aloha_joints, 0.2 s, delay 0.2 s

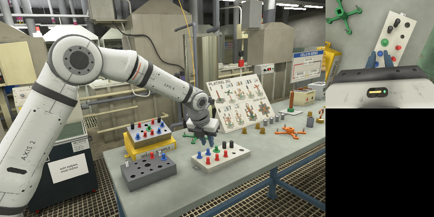R joints 11 30 90 11 37 153, 714 -121 76, 42 7 -91, 15 -99 0, 23. Torso joints 385. Base. Camera 139 -493 415, 66 71 -26, 71 -70 -9
[0.188, 0.515, 1.566, 0.199, 0.654, 2.666, 0.21, 0.385, 0.000, 0.000, 0.000]

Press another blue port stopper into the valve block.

[0.189, 0.534, 1.590, 0.212, 0.611, 2.649, 0.21, 0.385, 0.000, 0.000, 0.000]
